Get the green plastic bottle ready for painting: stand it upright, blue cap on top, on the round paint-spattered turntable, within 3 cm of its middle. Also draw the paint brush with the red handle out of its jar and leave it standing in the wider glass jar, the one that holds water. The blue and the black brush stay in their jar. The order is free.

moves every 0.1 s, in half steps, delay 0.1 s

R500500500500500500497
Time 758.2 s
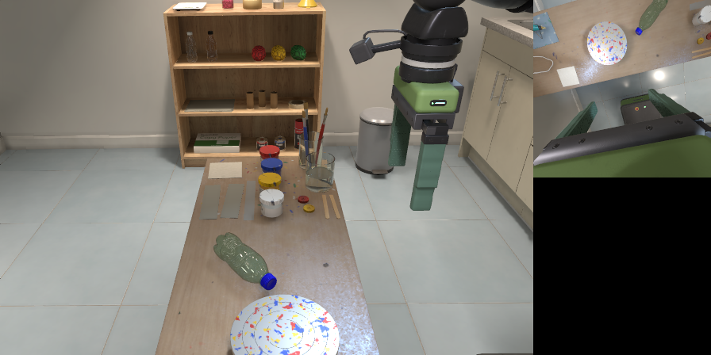C530 R552579383500600500501500600110e577512387

R500500515500502500500
R497500540499504503495
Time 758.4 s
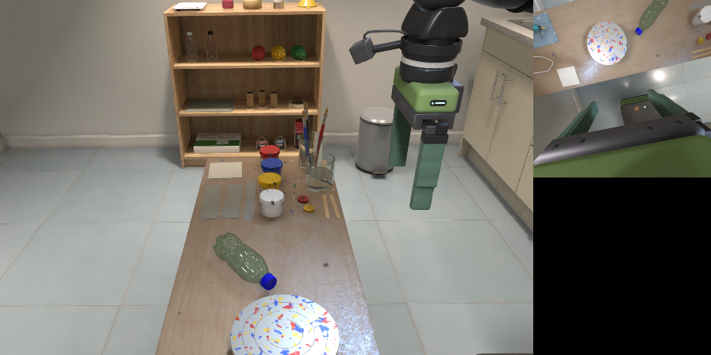C530 R552579383500600500501500600107e577512387

R495500578498508505500
R493500611497512508495
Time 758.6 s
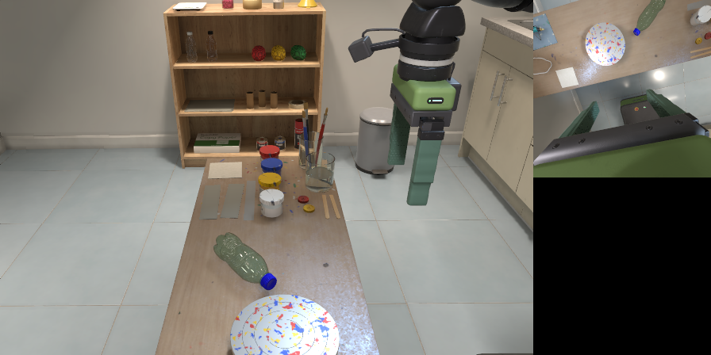C530 R552579386499600500502500600102e577512389

R494500634497516508500
R492498646497518510495
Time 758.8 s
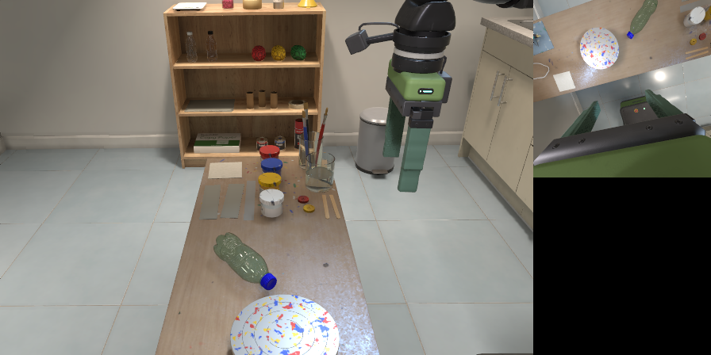C530 R551579398497600498507502600097e578512401

R491498648497518510500
R491498650497518510495
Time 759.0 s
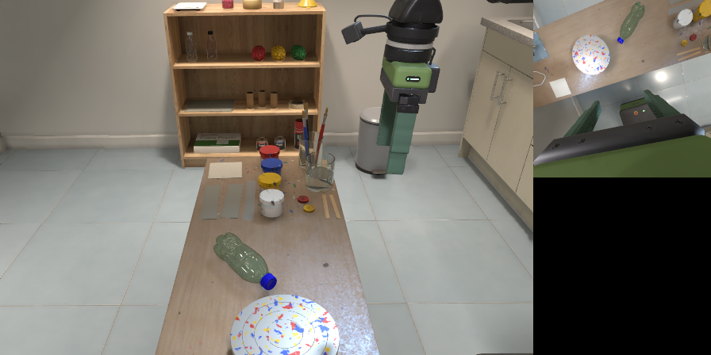C530 R551579406495600498510503599092e579512406

R491498650500518511500
R492498652500518511495
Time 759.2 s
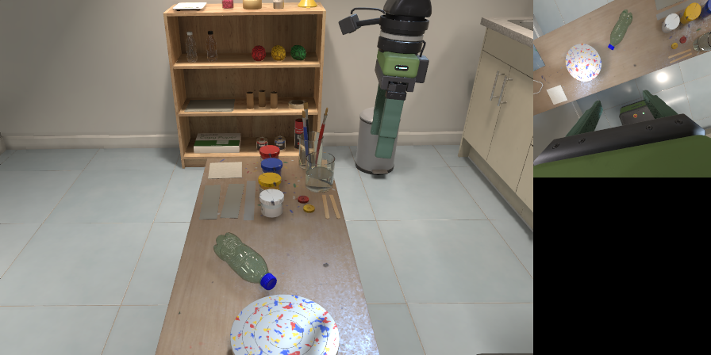C530 R550578421491600497516505599087e581512421

R492498652502518510500
R492496652502518510495
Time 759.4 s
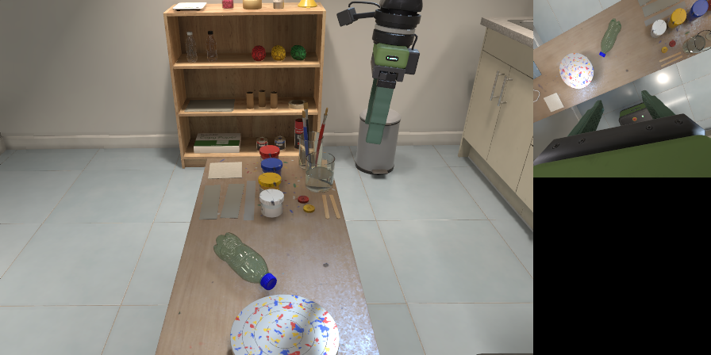C530 R549578430489599497520505598082e581512426

R492496652502518510500
R492496652503516512495
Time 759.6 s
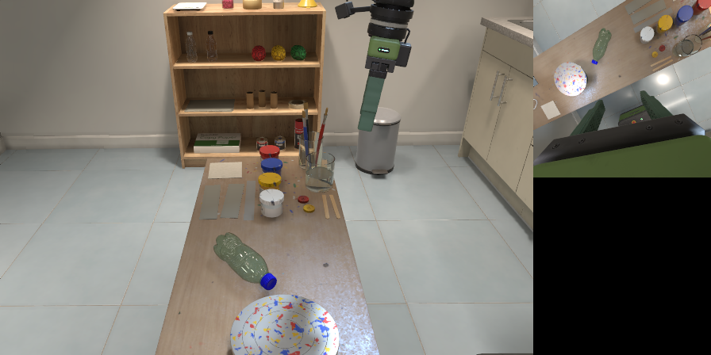C530 R548578445485599498526506596077e582512441

R492496652503516512500
R491496650504516511495
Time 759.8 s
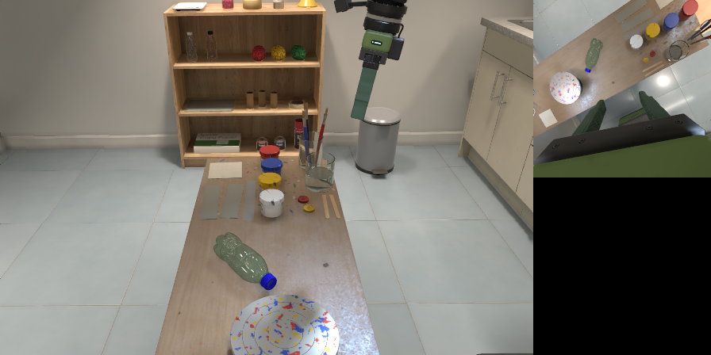C530 R548578454483599498529506596072e583512446

R491496650504516509500
R490494653504514509495
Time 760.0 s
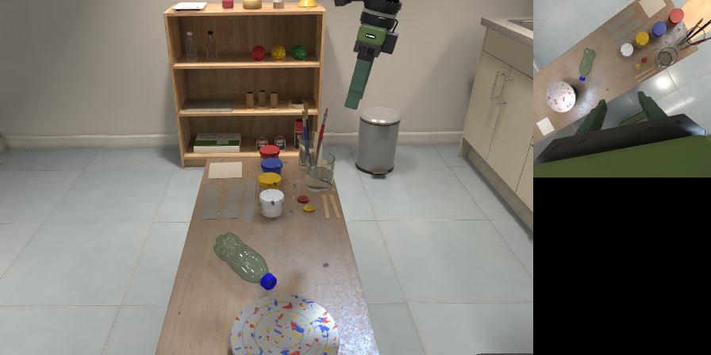C530 R547577466480598500533507594067e584512455

R490494653504514509500
R491494655506512510495
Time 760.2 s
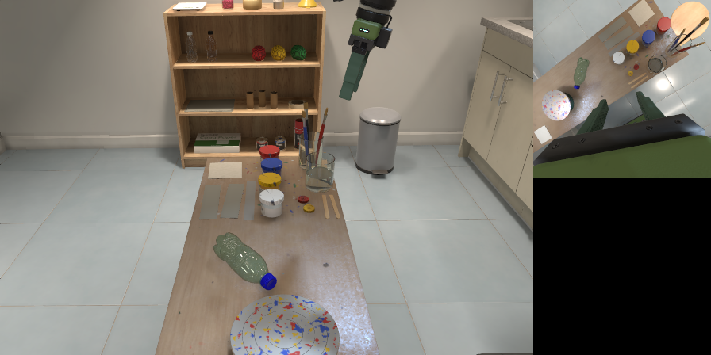C530 R546577481477597501537507593062e584512470

R492494652506512510500
R492494652506512510500
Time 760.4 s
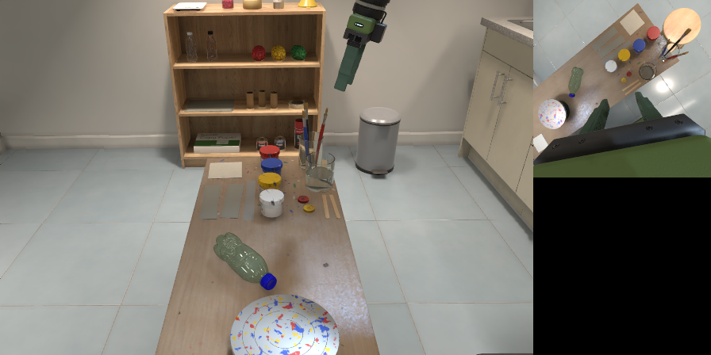C530 R546576494475597504540507592057e584512479

R492492652506512510500
R492492652508510510500
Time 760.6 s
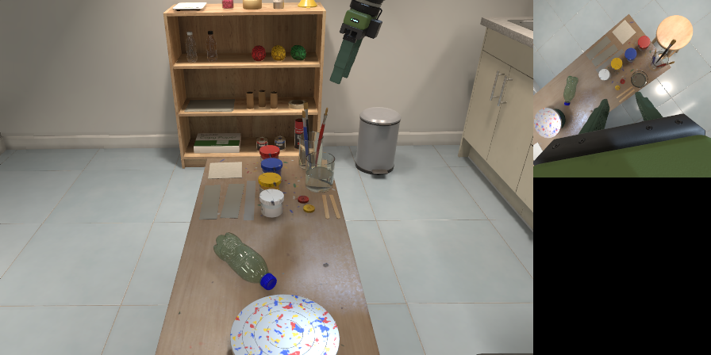C530 R545576503473596505542507591057e585512484

R493492654508510510500
R493492654507510508500
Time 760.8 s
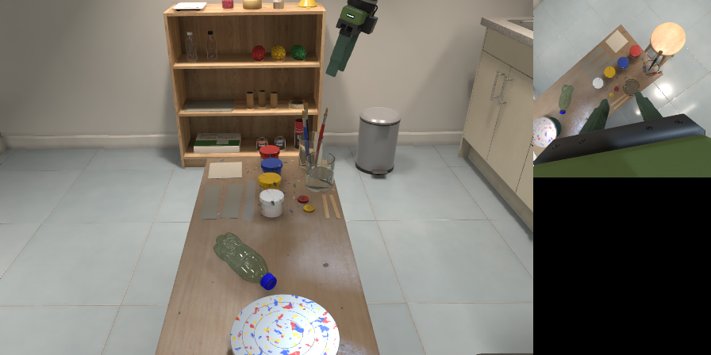C530 R544575515470595507544507590057e585512493

R493492649507508508500
R492492641507508508500
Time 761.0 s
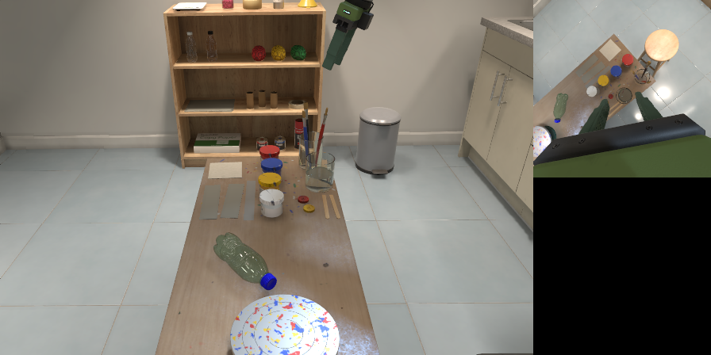C530 R544575530468594510547506588057e585512507

R494492623507506508500
R495492601507506506500
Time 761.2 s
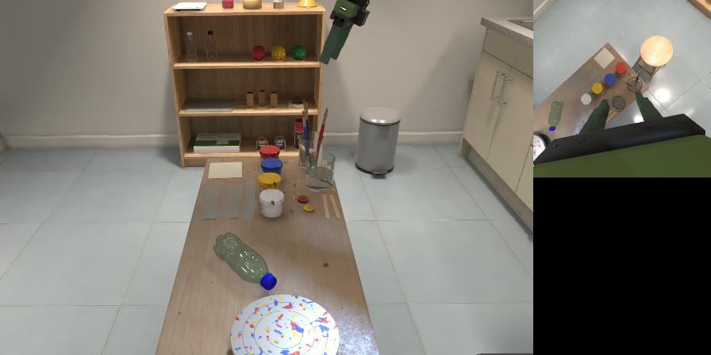C530 R543574540466593513548506587057e585512516

R496494571
hold
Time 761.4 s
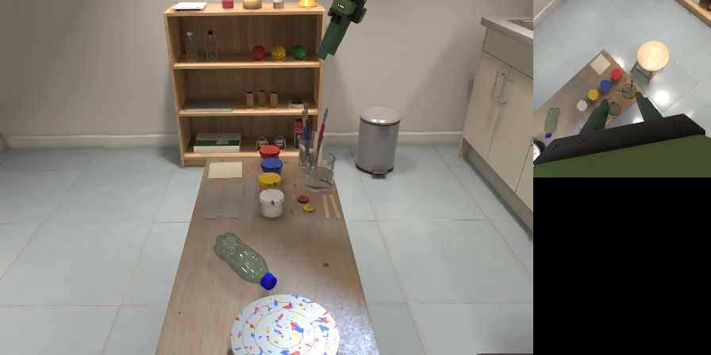C530 R543574546465593514549505587057e585512519

hold
hold
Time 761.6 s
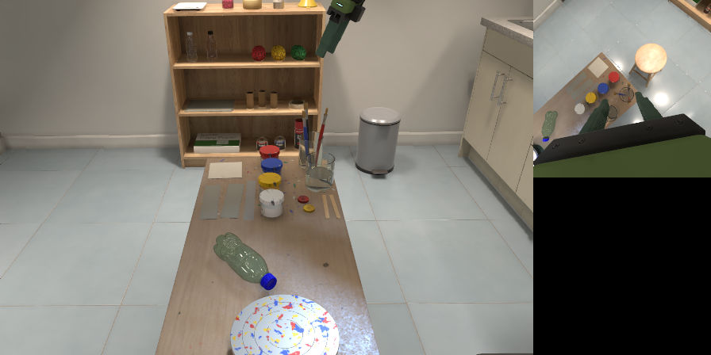C530 R543574549465592515549505587057e585512522

hold
R500500500
R500506500
R500516500e500516500
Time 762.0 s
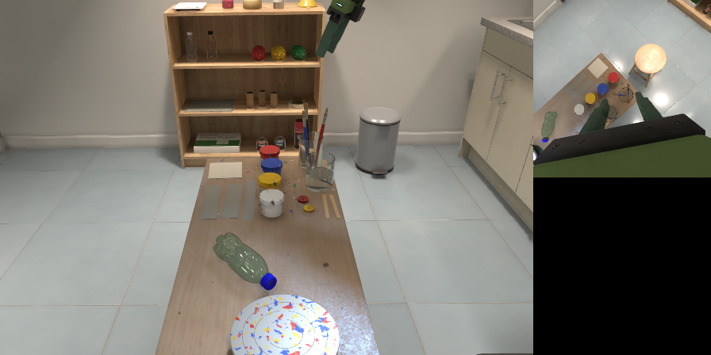C530 R543574549465592515549505587057e585512522

R500528500e500528500
R500542500e500542500
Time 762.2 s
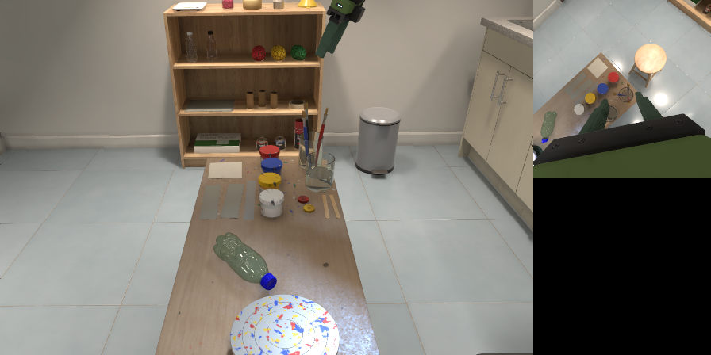C530 R543574549465592515549505587057e584512522

R500554500e498550501
R500566500e494558502
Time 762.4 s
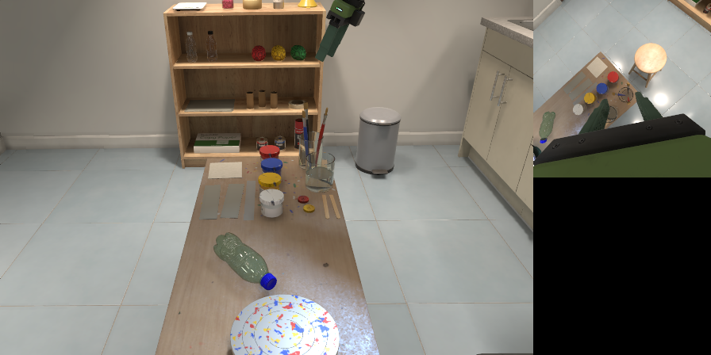C530 R543578549465592515549505587057e584517522

R500574500e491560504
R498574501e493562503
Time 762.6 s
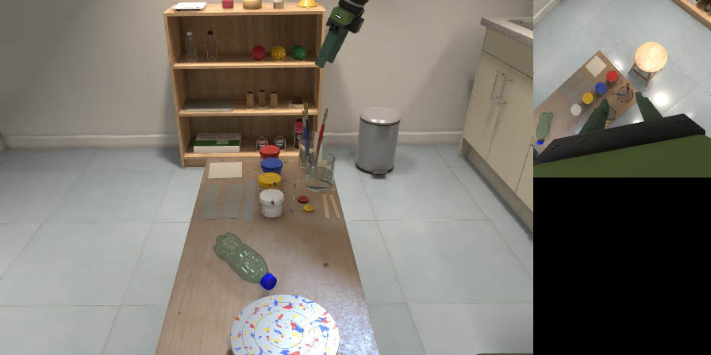C530 R543583549465593515549504587057e584522523

R500572500e496562501
R500572500e496560501
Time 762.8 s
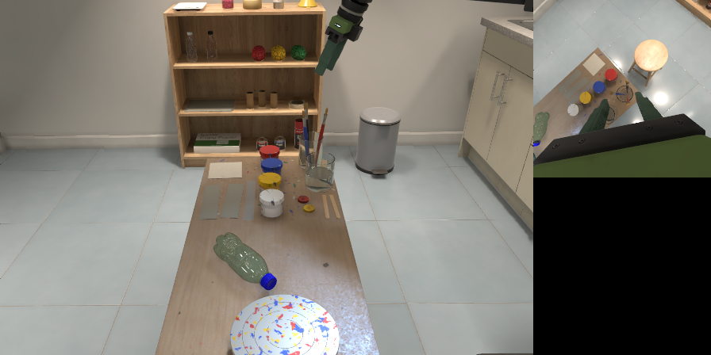C530 R543587549466593515550504587057e584525523

R500572500e500560500
R500570500e500560500
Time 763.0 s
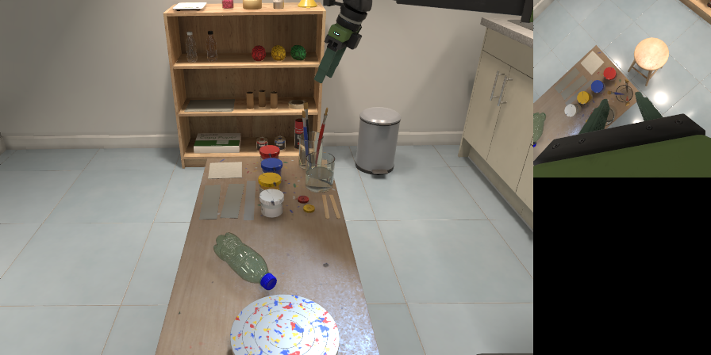C530 R543593549466593514550504587057e584532523

R500570500e500562500
R500570500e500562500
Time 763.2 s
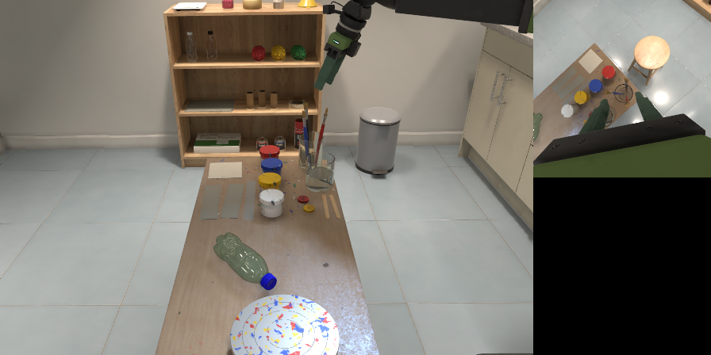C530 R543598549466593514550504587057e584537523

R500572500e498562501
R500570500e498562501
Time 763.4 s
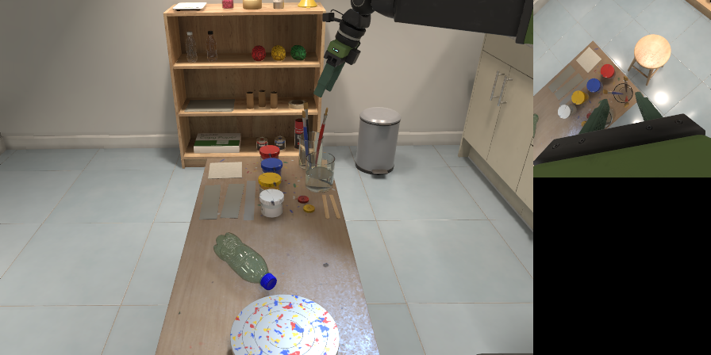C530 R543603549466593515550504587057e584542523

R500572500e498562501
R499568498e500562500
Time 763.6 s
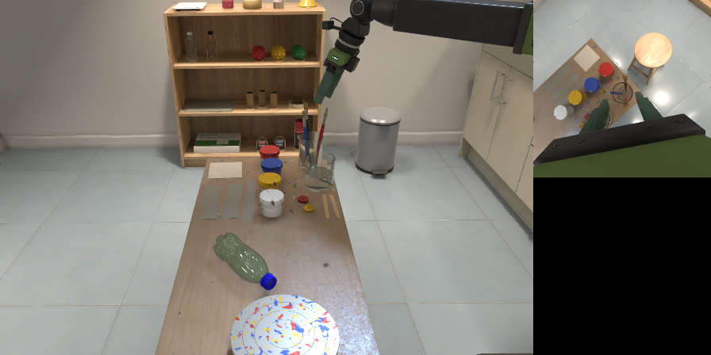C530 R543607549466593514550504587057e584545523

R500570500e498562501
R500570500e498562501
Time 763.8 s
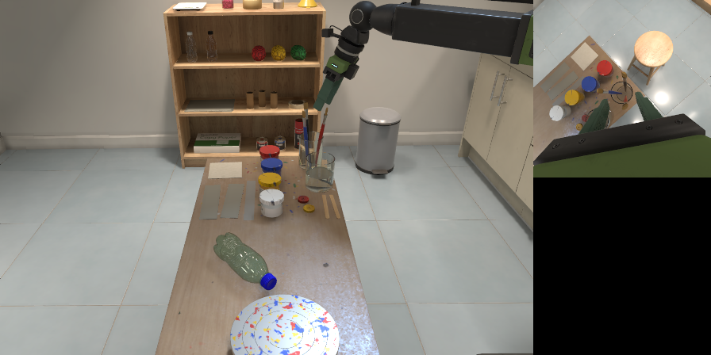C530 R543612549466593514550504587057e584550523

R500572500e498562501
R500570500e498562501
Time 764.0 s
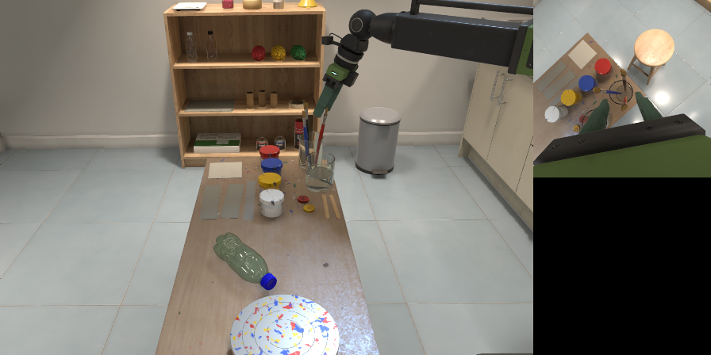C530 R543618549466593515550504587057e584557523

R500564500e502562499
R500556500e507560497
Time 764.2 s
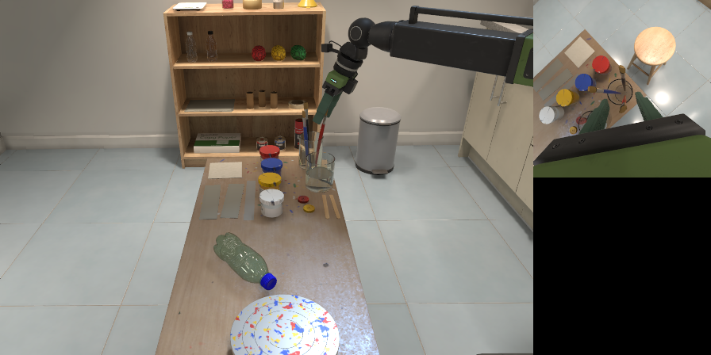C530 R543622549466593514550504587057e584560523

R500542500e507546497
Re504528499
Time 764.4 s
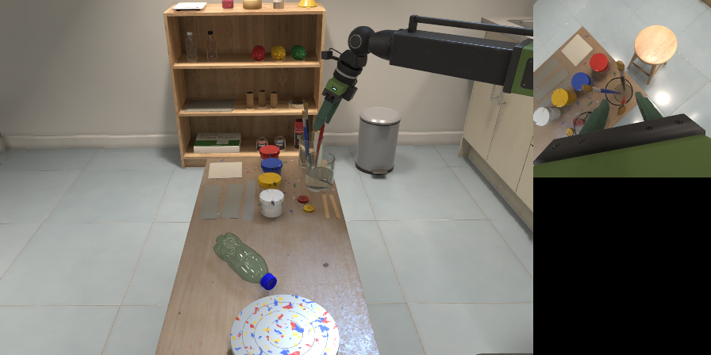C530 R543627549466593515549504587057e584565523

R498510501
hold
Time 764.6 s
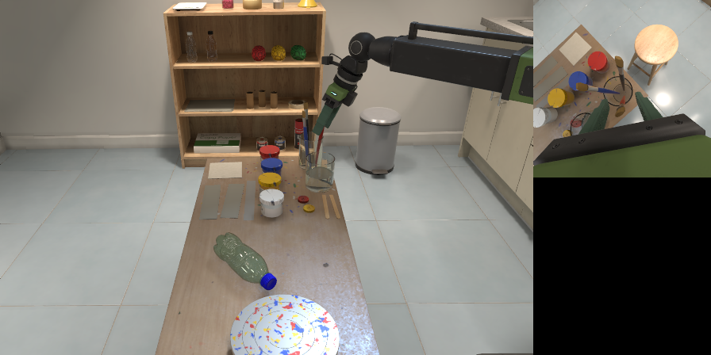C530 R543630549465592515549505587057e585568522

hold
hold
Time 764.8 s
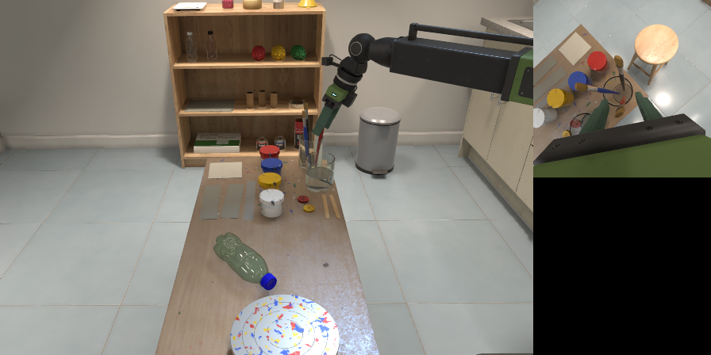C530 R543630549465592515549505587057e584568522

R501500497
R502500495503500501460
R502500495503500501460
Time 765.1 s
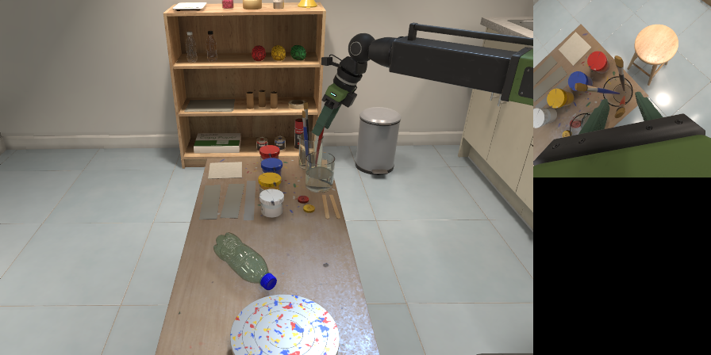C530 R543630549465593515549505587057e584568522

R500500496502500499460
R499500498502500499465
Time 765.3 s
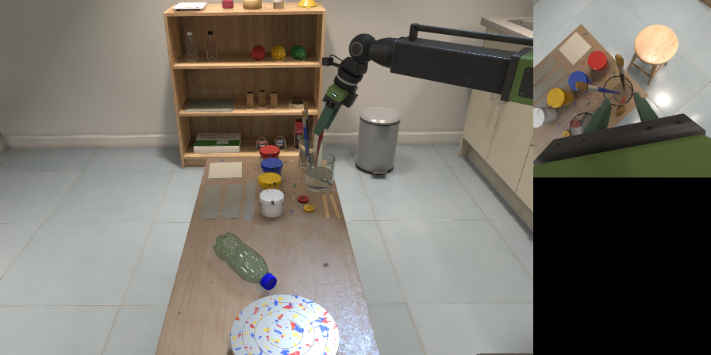C530 R543630549465592516549504587034e585568521

hold
R500500500500500500500
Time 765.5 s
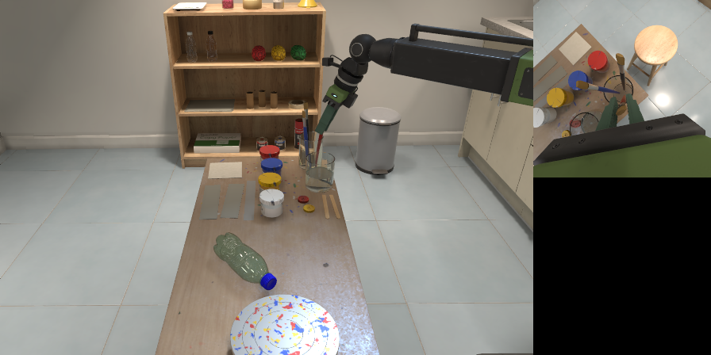C530 R543630549465592516549504587014e585568521

hold
hold
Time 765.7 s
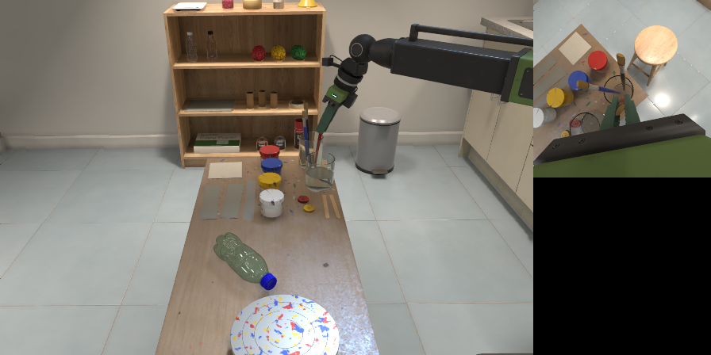C530 R543630549465592516549503587012e585568521

R500498500
R500492500e500492500
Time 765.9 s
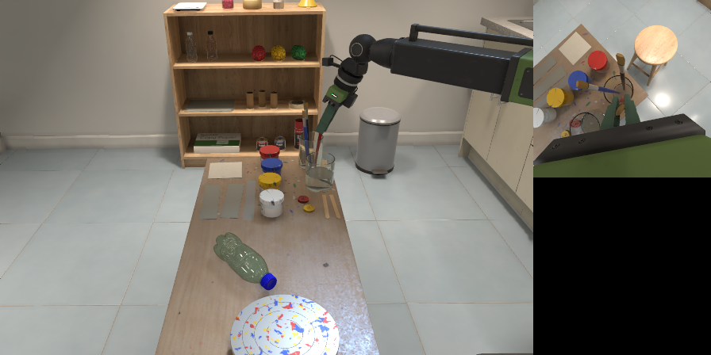C530 R543630549465592516549504587012e585568521

R500478500e500478500
R500460500e502462499
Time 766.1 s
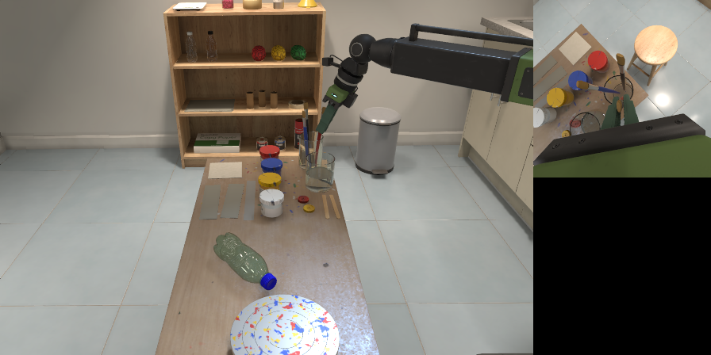C530 R543629549465592516549504587009e585567521

R500442500e506448498
R500426500e511440496
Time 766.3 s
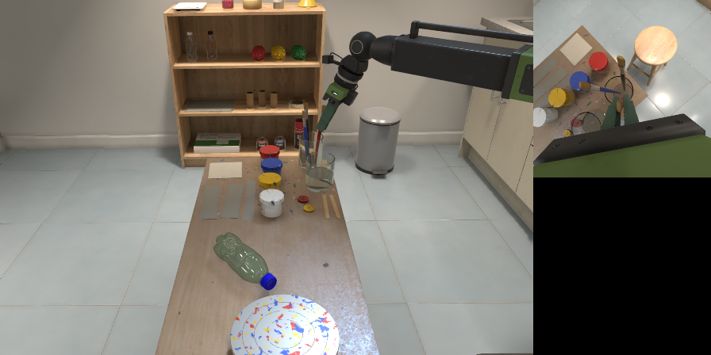C530 R543626549465592516549504587009e585563521

R500424500e509438496
R500426500e507438497
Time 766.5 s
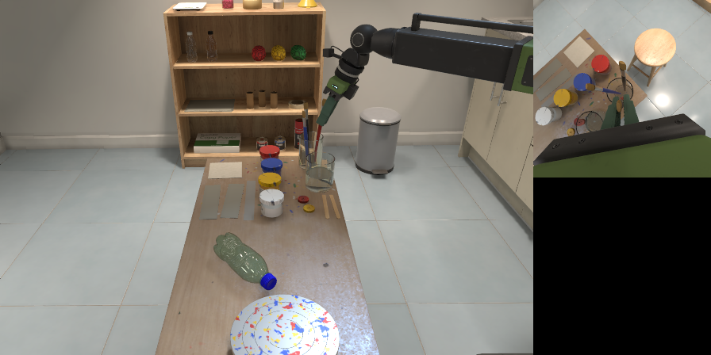C530 R543622549464592516549504587009e585561521

R500428500e502438499
R500430500e502440499
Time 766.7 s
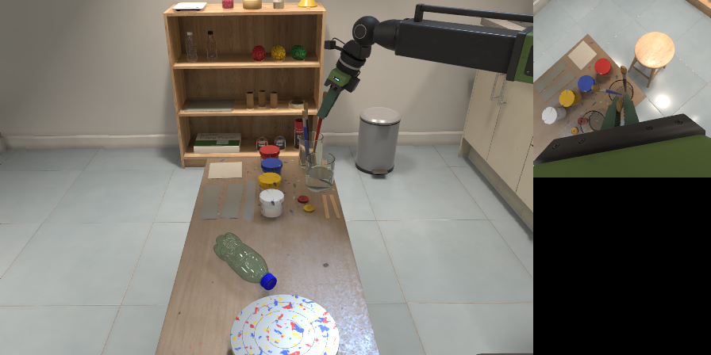C530 R543616549463591517549504587009e586553521

R500430500e502440499
R500432500e498440501
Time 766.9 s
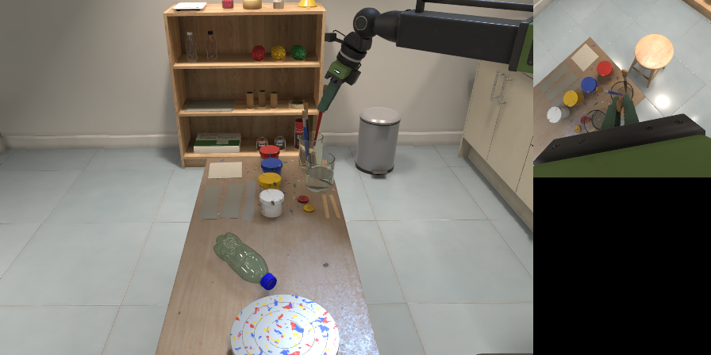C530 R543612549463592517549504587009e586551521

R500442500e493440503
R500458500e493454503
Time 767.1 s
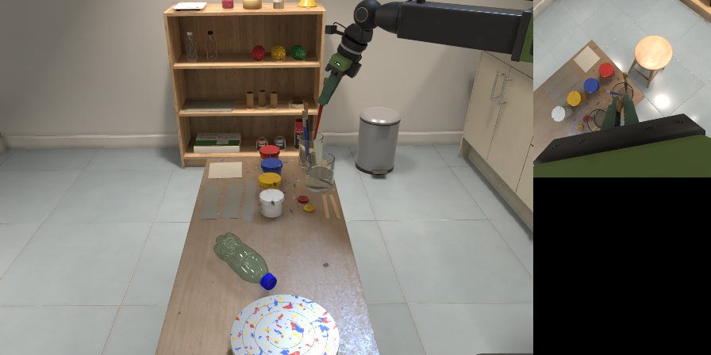C530 R543607549464592517549504587009e586546521

hold
hold
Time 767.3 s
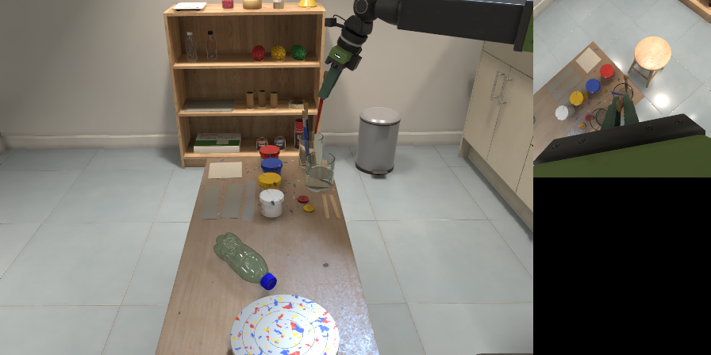C530 R543603549465592516549504587009e585541521

hold
hold
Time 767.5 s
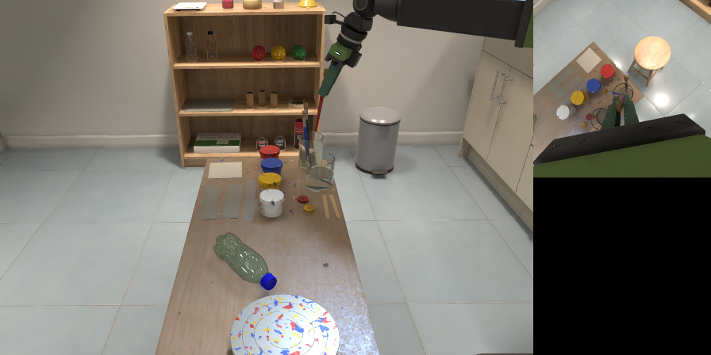C530 R543602549465592516549504587009e585540521

R501500476499502498500
R505502448499504498500
R510502412499506496500
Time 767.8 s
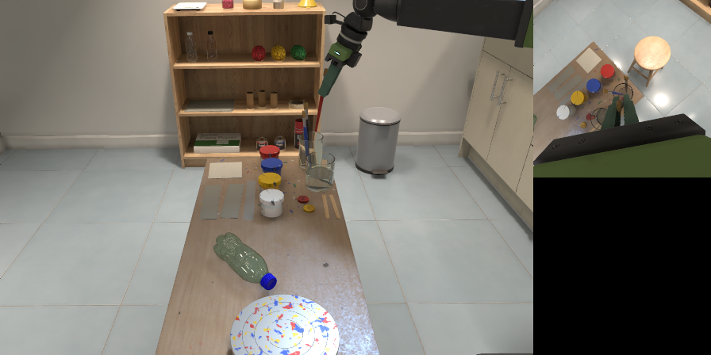C530 R543602548465592516550504587009e585540521

R513504387500508494500
R515504371500510494500
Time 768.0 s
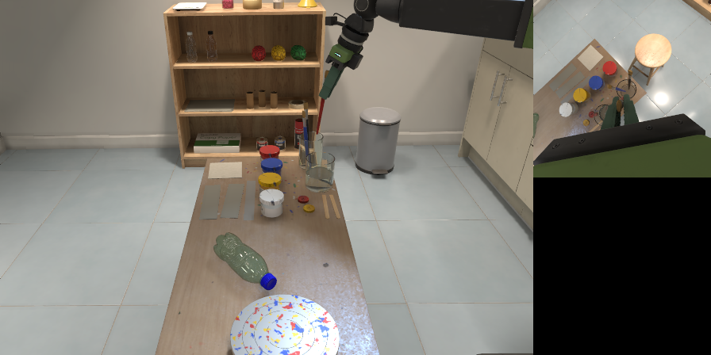C530 R543602543466593516551503586009e585540515

R515504367500510494500
R514504384500508496500
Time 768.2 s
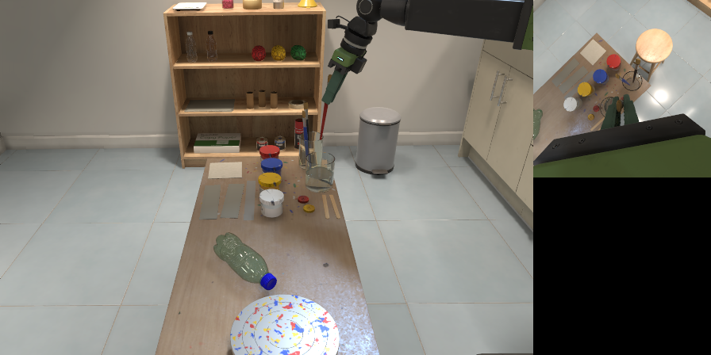C530 R545602533468593517553502585009e586540506

R511504409499506496500
R506502446
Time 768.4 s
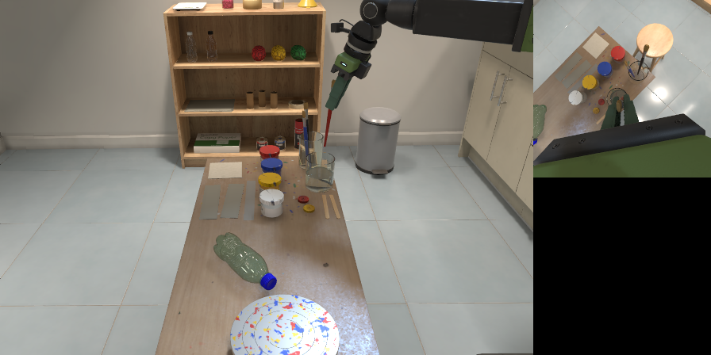C530 R546603520470594519556501583009e587540492

R502502473
hold
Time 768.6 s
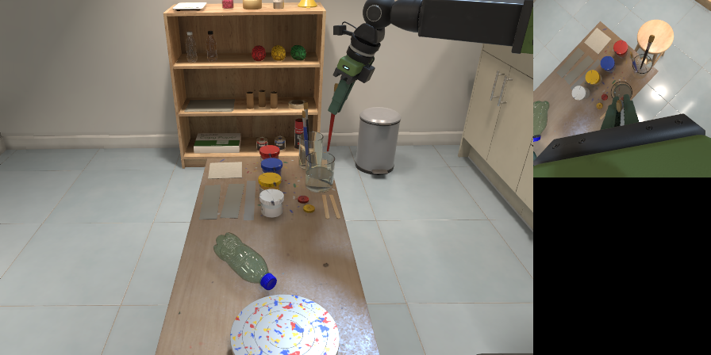C530 R547603516471594519557501582009e587540490

hold
hold
